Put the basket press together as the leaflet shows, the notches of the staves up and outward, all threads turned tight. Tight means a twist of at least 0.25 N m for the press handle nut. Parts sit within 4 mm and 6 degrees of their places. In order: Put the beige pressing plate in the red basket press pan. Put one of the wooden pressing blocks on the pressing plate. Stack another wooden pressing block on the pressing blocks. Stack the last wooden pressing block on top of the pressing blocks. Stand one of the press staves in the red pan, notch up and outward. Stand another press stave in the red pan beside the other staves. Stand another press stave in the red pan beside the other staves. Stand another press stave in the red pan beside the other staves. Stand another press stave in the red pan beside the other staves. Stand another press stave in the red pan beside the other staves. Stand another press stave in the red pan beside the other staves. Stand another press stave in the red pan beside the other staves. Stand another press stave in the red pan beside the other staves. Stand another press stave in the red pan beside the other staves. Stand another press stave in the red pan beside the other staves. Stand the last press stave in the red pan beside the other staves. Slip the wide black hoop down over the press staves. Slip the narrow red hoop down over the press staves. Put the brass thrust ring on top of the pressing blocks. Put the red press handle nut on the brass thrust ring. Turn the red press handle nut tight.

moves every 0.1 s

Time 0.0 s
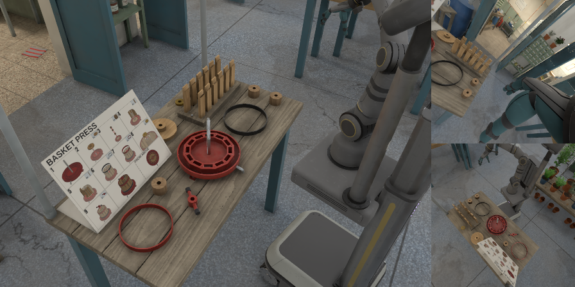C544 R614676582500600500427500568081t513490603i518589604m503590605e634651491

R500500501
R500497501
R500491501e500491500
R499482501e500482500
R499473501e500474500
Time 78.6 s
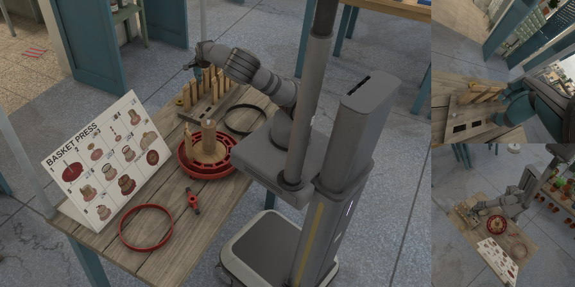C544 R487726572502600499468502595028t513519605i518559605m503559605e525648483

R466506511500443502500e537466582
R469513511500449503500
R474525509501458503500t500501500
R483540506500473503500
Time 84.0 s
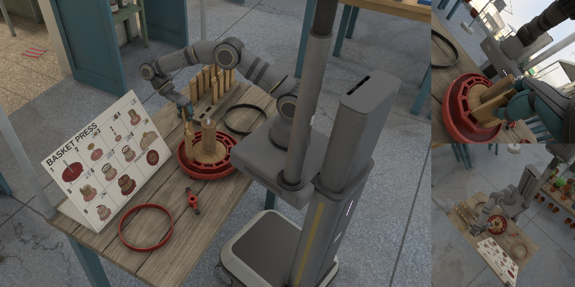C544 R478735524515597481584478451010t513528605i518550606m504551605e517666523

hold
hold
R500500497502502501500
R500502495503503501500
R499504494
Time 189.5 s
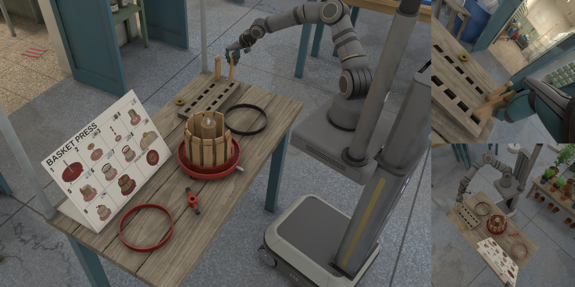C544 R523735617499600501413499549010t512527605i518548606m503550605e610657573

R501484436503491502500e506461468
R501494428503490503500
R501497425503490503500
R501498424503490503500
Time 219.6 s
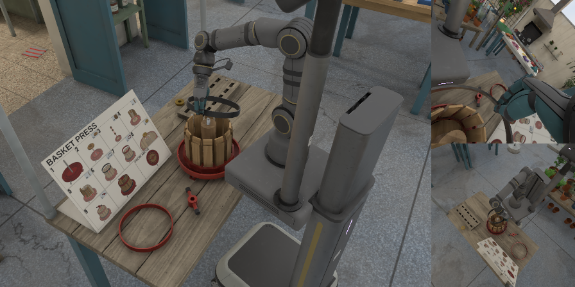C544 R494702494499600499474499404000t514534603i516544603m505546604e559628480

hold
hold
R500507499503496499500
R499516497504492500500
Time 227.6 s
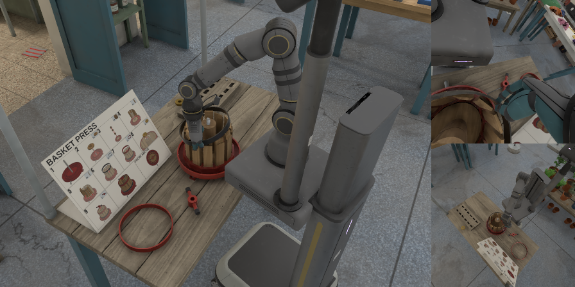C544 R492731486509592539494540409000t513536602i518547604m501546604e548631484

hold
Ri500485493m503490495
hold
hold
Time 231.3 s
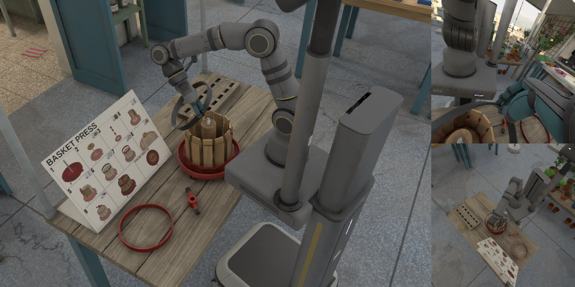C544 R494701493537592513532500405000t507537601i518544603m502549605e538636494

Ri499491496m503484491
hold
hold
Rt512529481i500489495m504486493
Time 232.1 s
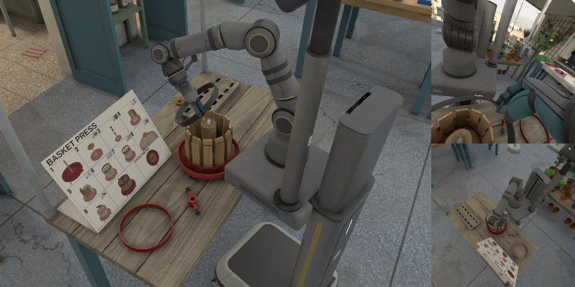C544 R494700493537592513532500405000t511536602i518546604m502548604e538636493

R509477517497511503500
R515488528495519504500
R518500535493524506500t509529481m500483491
R521510539493526506500i499490495m499482489
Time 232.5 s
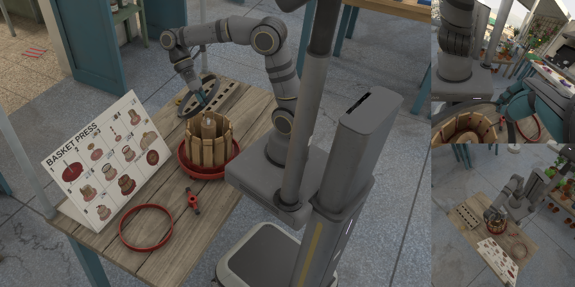C544 R497695499535594502516496401000t511536602i518545604m505549605e543634494

R521516540494526507500
R522518540494527508500t510530480m500484490
R522518539495527509500
R522518539496527509500
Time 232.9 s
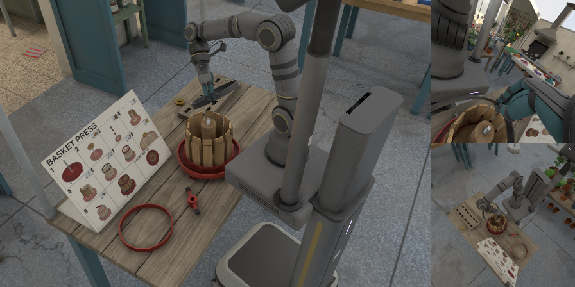C544 R504701511525596485488488401000t512536602i517545604m505548604e548633497

R522518539496527509500
R522518539497527509500
R522518538497527509500
R522517538498528510500
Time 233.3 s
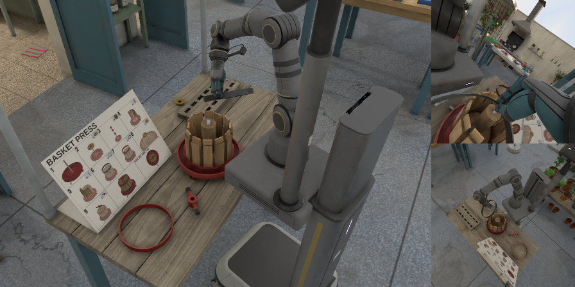C544 R510707523509596475461481410000t513536602i517546604m505548604e552634501

R522518537499528510500
R523518537500528510500
R523518537500528509500
R523518537500528509500
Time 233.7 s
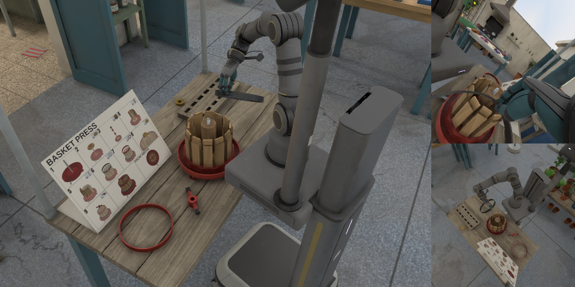C544 R516713535490596474438473427000t514536602i517546604m505547604e556635505

R522518536501528509500
R522518536502529510500t506530480i500488494
R522518536503529509500
R522520535503529509500t504530480i500487494m500487493e510508514
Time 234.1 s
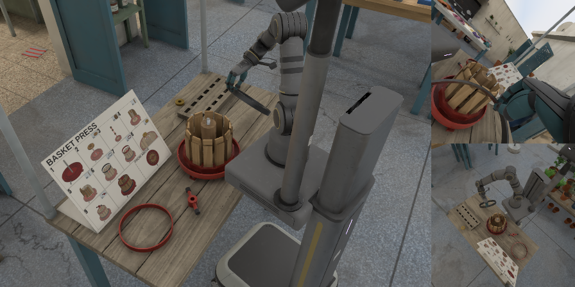C544 R522719546472594480421466449000t517536602i517546604m504544602e560637510

R521522534504528508500
R518526529504525506500t502530480m500491495
R512531521504519503500t501530480i500486494m501494497
R506534512503512501500m501496498
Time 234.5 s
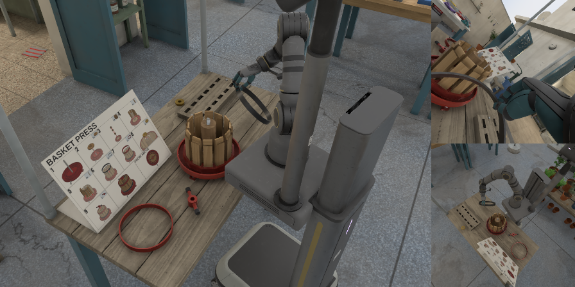C544 R528727557460591493413460471000t518536602i518547604m503541601e563640515

R501533505502505499500
R499526501502502498500t500529481m501494497
R499516499
Ri497487494m501491495
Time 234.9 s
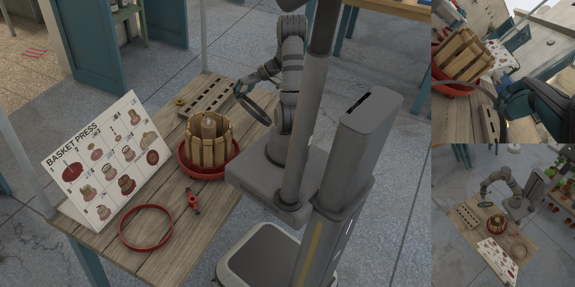C544 R528737558460592497412461475000t518536602i520547604m504544603e563644520

hold
hold
R500499500499500499500t499529481m501492496
hold
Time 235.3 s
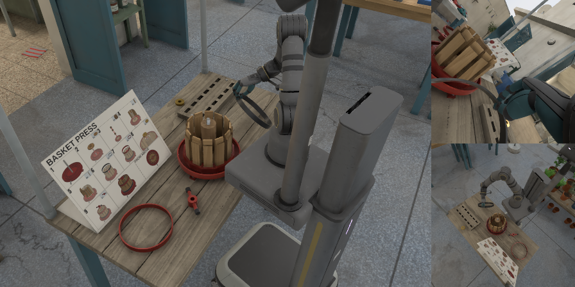C544 R528737558461592498411461475000t518536602i520547604m503543602e563644520

hold
hold
hold
hold
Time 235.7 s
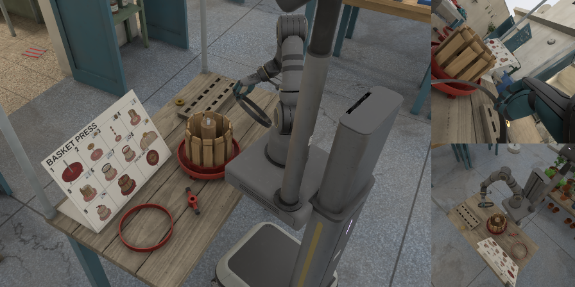C544 R528737558461592497411461475000t517536602i520547604m503544603e563644520

hold
R499499500
Rt499529481i497486494
hold
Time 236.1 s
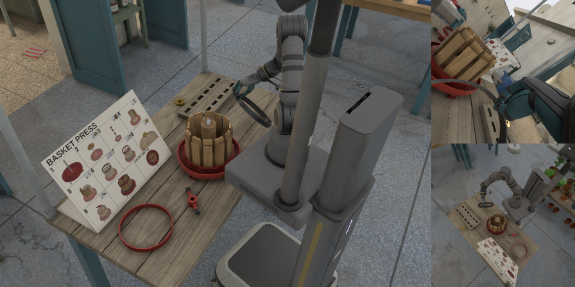C544 R528737558461592497411461475000t517536602i519547604m503544603e563644520

hold
R498502508500500497500t499529481i500484493
R497506515501500495500
R494510522502500493500t499529481i502483492
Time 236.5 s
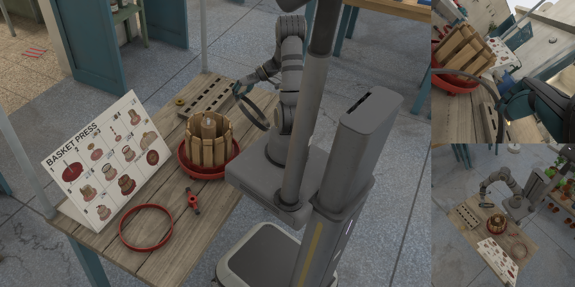C544 R527738560463593497410464475000t516537602i514547604m503543603e562645521

R493513523504500491500
R489517515505500489500t498529481i503482491m501493496
R485522505507500485500
R480527496508500482500
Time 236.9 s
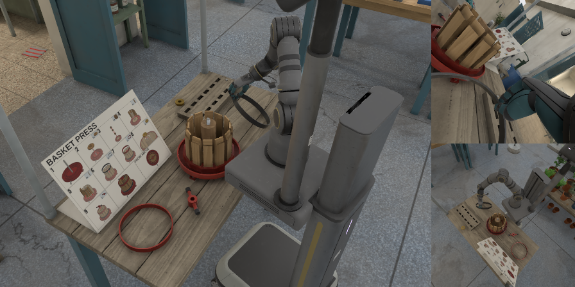C544 R524745565474597503407476473000t515536602i516547604m502543603e559647523

R477530491510500479500t498529481i501483492m502494497
R477533490511500476500
R478535489511500475500i500484492
R480537490511500475500t498529481i499485493m501492496
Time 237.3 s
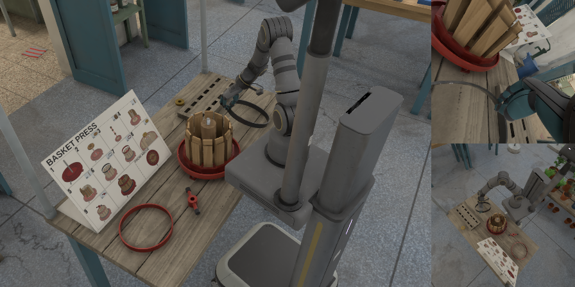C544 R518756562499599514404503472000t514536602i518547604m503545604e552646520

R482537492511500475500
R485535493510500478500
R488531495509500480500
R492526496508500483500
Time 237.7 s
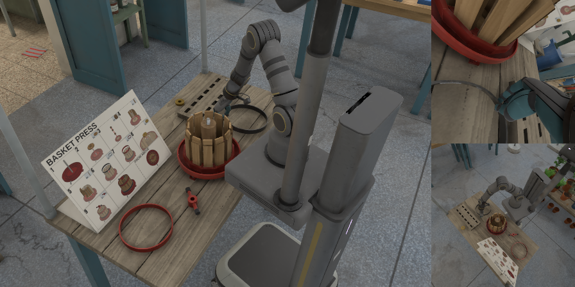C544 R514767560522594524408528473000t514536602i518547604m503545604e542649519

R494522497507500486500
R497515498505500490500
R498508499503500495500t499522488i499488495m501493497
R500503500t498508497i500496499m500498499
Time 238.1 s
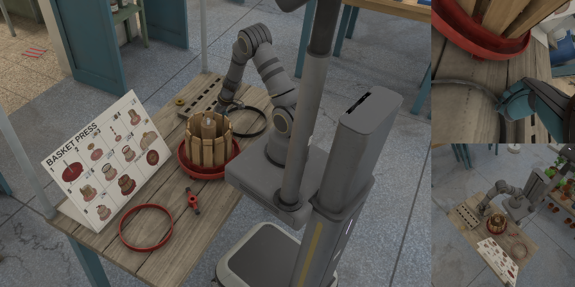C544 R513772560531590529411539475000t514536603i517547604m503545604e535652518

Rt500499500i500501500m500501500
Rt500499500i501501500m500502500
Rt500499499i500502499m500503500
Rt500499499i500502500m500503500
Rt499493500i500506500m500506500
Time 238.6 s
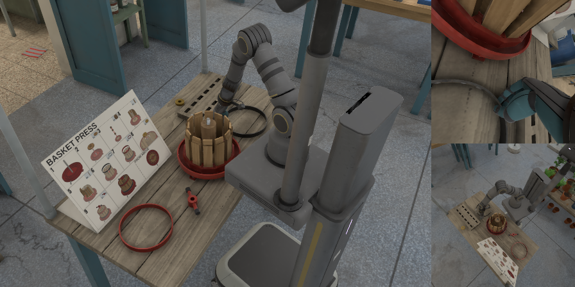C544 R513772560532590530411539475003t514533603i517550604m503547604e535652518

Rt499490501i500508501m500507501
Rt499491502i500506501
Ri500505501m500504501
Ri500505501
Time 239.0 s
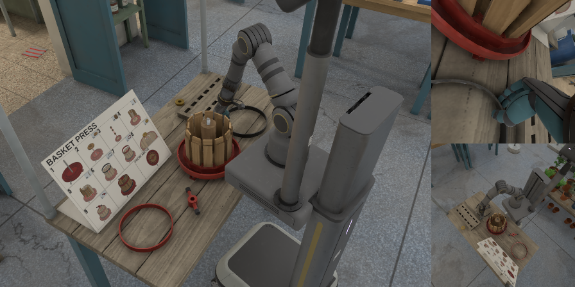C544 R513772560532590530411539475019t513523604i517554604m503555605e535652518

hold
Ri501506501
Ri501507502
hold
Ri501507502
Ri501508502
R499501500497502501500e496502500
R499501499494505502500i500509501
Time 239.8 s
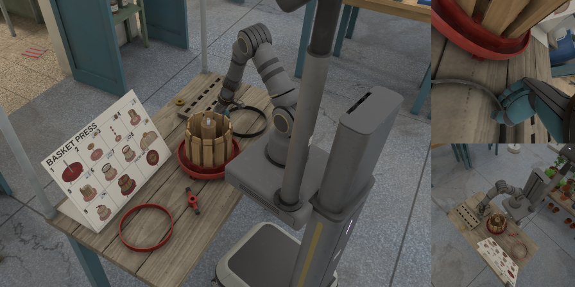C544 R513772560531591528411538476020t513523604i518555605m503555605e535652518

R499501499490508503500i500509501
R500502499488510504500i500509501
R501502499487511505500
R500502499487510505500i501508501
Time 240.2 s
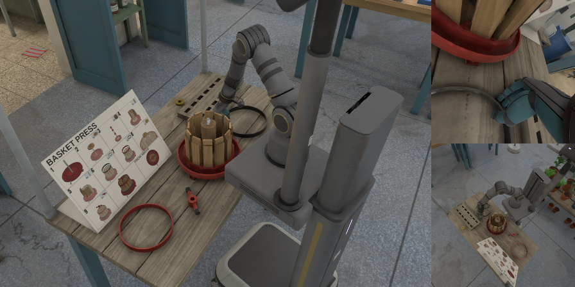C544 R513772559529595514407532481021t513523604i517558605m503555605e534653519

R500501499489508505500
R500501499493505503500
hold
Ri500505501
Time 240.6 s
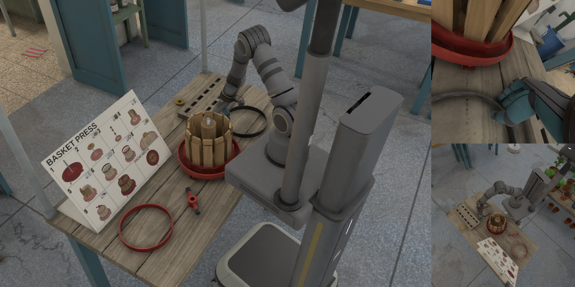C544 R513772559527596505405527484022t513523604i518560606m503555605e535655521

Ri500504501
Ri500503501
Rt500502500i500498500m501498500
R500504500t500504500i500493500m501497501
R500505500t500507498i500493498m500499499
R501505500t501518494i499486496m500495498
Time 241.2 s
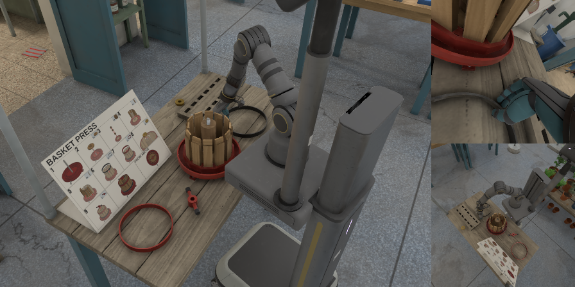C544 R513772559527596505405527484012t513528604i518553605m503553604e535655521

Rt503528487i499481492m500490496
Rt504529484i499480491m501489496
Rt503523487
Rt503523487i499484492m500492497
Rt503524486i498484492
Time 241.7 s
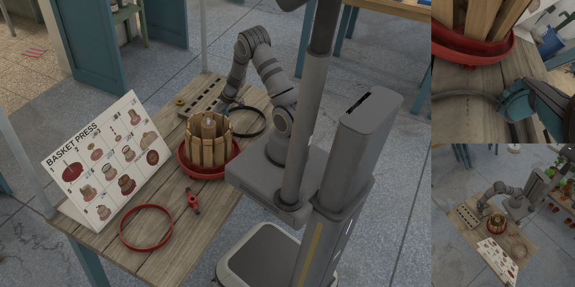C544 R513773559527596505405527484000t514536601i519546603m504548603e535656522

Rt504525485i498483492m500491496
R501498501500500501500t504526485
R504486501499500508500
R508471502497500518500
R515454503495500528500i499482491m501490496
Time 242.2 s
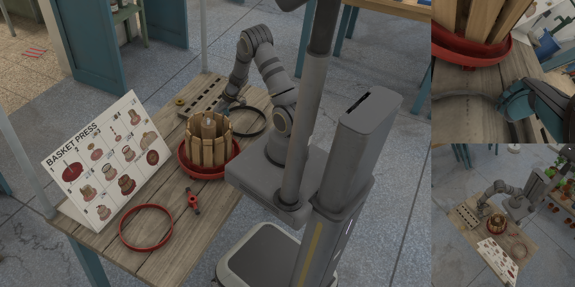C544 R513770559520598504403520484000t514537602i518546603m504548604e539654522

R522444504494500535500e550479502
R529439506494500539500e550485502
R534439507494500539500
R536439507494500537500
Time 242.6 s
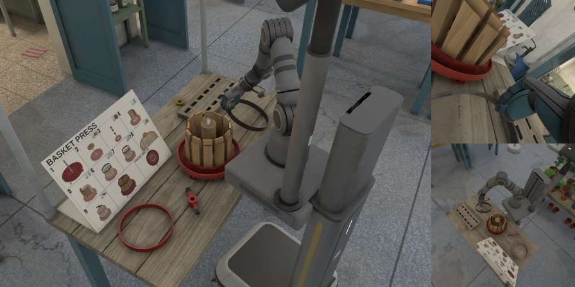C544 R520752560481598497403481483000t513536602i516546603m505547604e555648523

R535440505494499532500
R524441495495495524500t504527483m499491495
R511443484496489516500
R493447469498481507500
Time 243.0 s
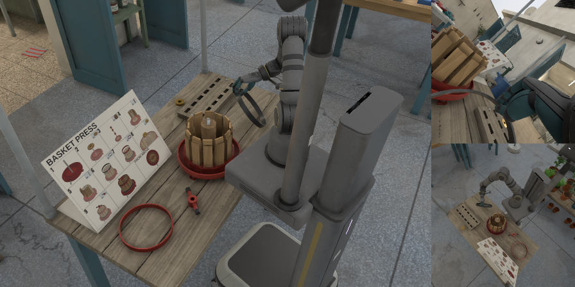C544 R528733559452587490415451482000t513535602i516545603m504547604e564646522

R481450459500475500500
R472453452501472496500
R469455449502470494500
R468456448503470494500
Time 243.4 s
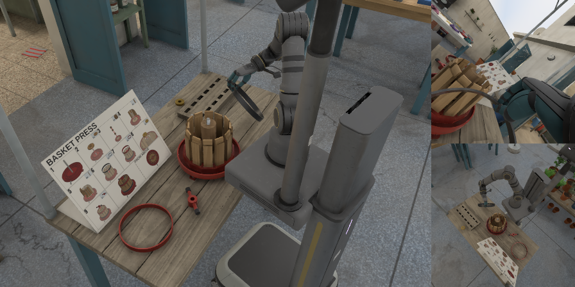C544 R521718545457588478423452459000t513535602i516545603m503547603e561638511

R467457447503470494500
R467457447504470495500
R467457447504470495500
R468456447505470496500
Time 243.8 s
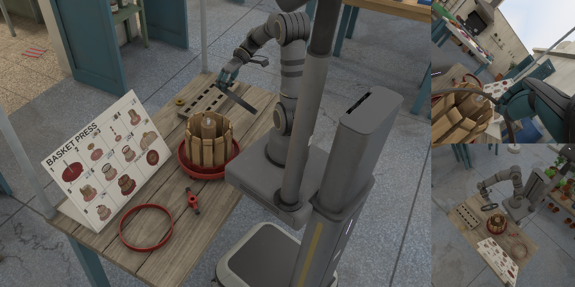C544 R511705528471591470438458434000t513535602i516545603m503547603e559632499

R468456448505470496500
R468456448505470497500
R469460448506471497500
R473477451510477496500
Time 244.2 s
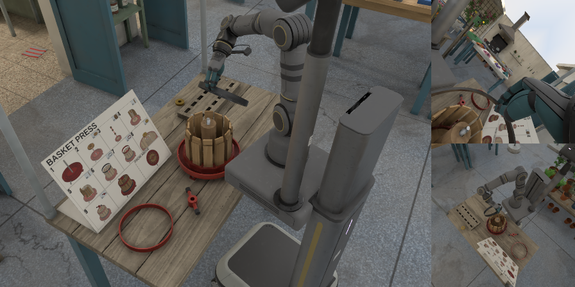C544 R502691511485593468462464415000t514535602i516545603m503547603e557630490

R478497456515483494500
R484518463519491493500
R489529470521496493500
R492533476520499494500
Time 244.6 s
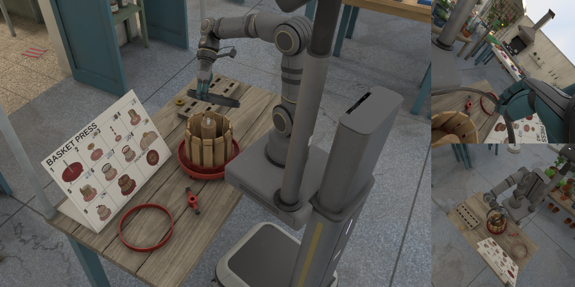C544 R496692500494598480473480406000t514535603i516545603m503547603e558629484

R495530481518500496500t504529482m501493496
R496521488513500497500
hold
hold
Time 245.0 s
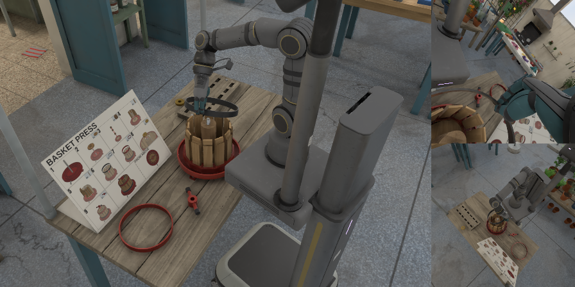C544 R495702494499600499473499404000t514535603i516546603m504547604e559628480

hold
R501499501
hold
R500503500502499499500
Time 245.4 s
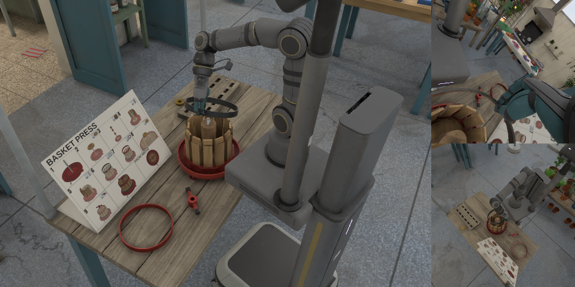C544 R495702494499600500473500404000t514535603i516546603m504547603e559628480

R500511498505497499500
R499519497507494499500
R499525496509493499500
R499526496509494498500
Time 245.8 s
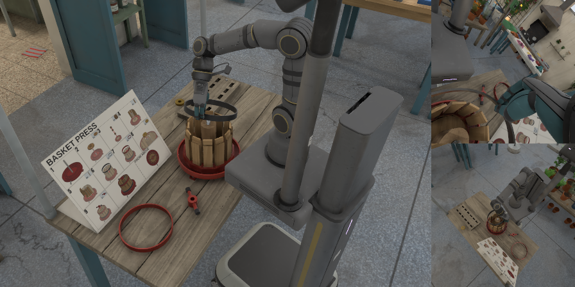C544 R494707493500600505478505403000t514535603i516546603m504547603e558628481

R499527495508496498500
R499524494508498498500
R498520493508499498500
R498517492508500498500
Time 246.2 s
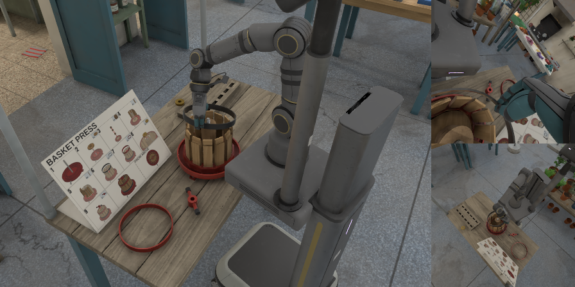C544 R494716492502599513482514403000t514535603i516546603m504547603e557629482

R498515491509500498500
R498514491509500498500
R498514490509500498500
R497514492509500497500
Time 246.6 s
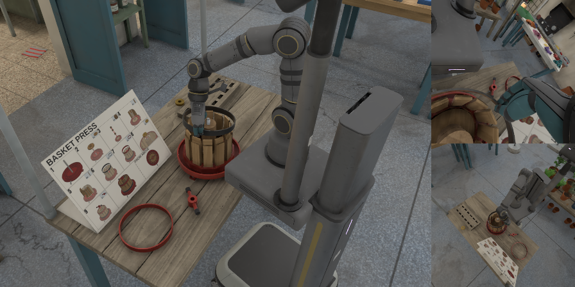C544 R493721489504597522482523404000t514535603i516546603m504547603e556629482

R498514493509500497500
R498515495510500497500
R499515495510500497500
R499516496510500497500
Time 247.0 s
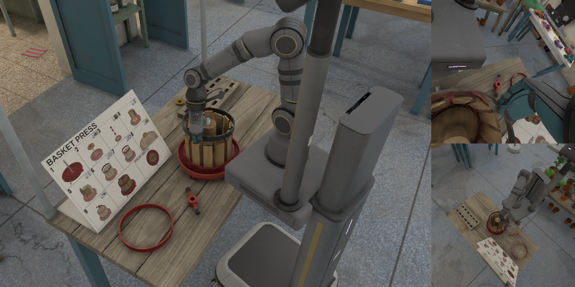C544 R493726487507595531483532407000t514535603i516546603m504547603e553629482

R500516498510500497500t503529481m499492497
R500513500509500498500
R500508500
hold
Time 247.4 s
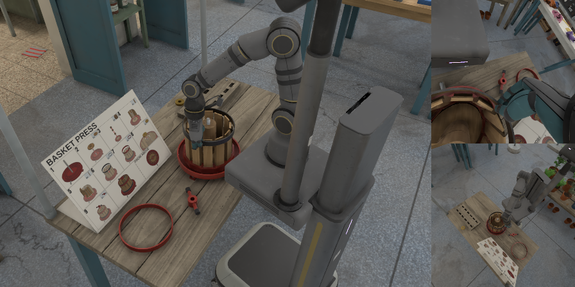C544 R492731487509591540484541410000t513535602i516546604m503547604e551630484

hold
hold
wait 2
R501498501
R501498502
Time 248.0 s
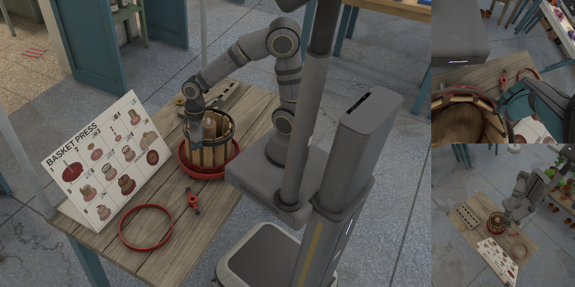C544 R492731486509591540484541410000t513535602i516546604m503547604e551630484

Rm501493498
hold
hold
hold
R501498502501499498500
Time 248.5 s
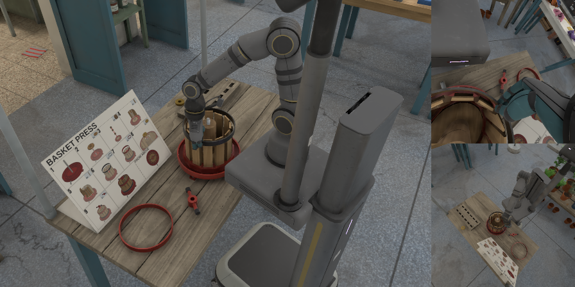C544 R493731487509591540484541410000t513535602i516546604m503547604e551630483

R501497504501498496500
R501496505499498497500
R500495504497499498500
R500494503495500500500
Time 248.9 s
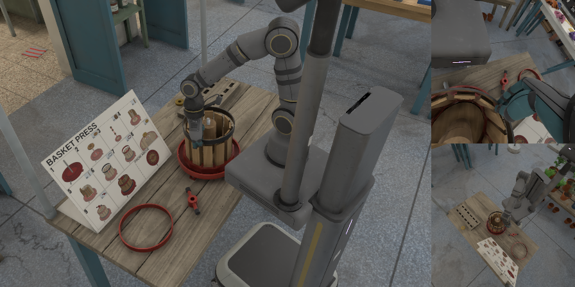C544 R493730488511591539486541410000t513535602i516546604m503547604e550630484

R500495502495502501500
R500498501498503503500
R501502500502504505500
R501505499506505507500
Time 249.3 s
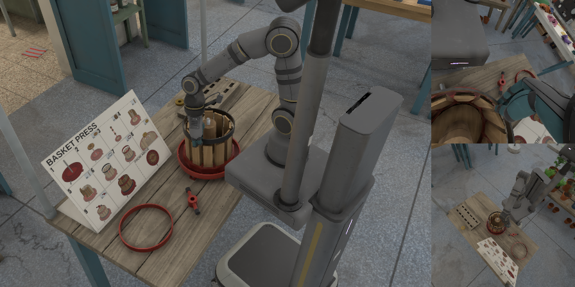C544 R493730488510593535483536408000t513535602i516546604m503547604e551630484

R501506498507505507500t503529481m501493496
R501505499505501506500
R501503501502496505500
R502502503500492504500
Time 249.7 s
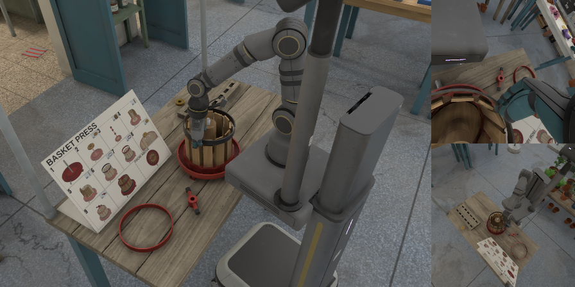C544 R493730487503592540478540411000t512535602i516545603m504547604e554629481

R502501503498490503500
R501502502496493500500
R499503501494496495500
R498504500493498491500
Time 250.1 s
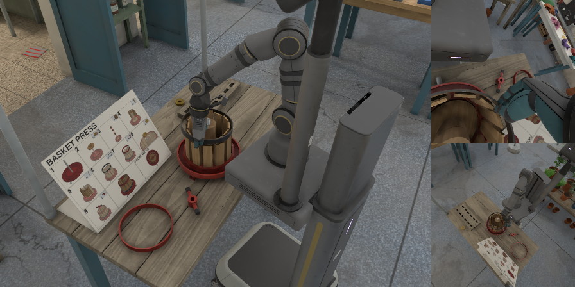C544 R493730487499593537485536408000t512535602i516546603m504548604e555629481

R498506499492499489500
R498508499495502491500
R498509499498504492500t505528484m500490496
R499511500501506494500
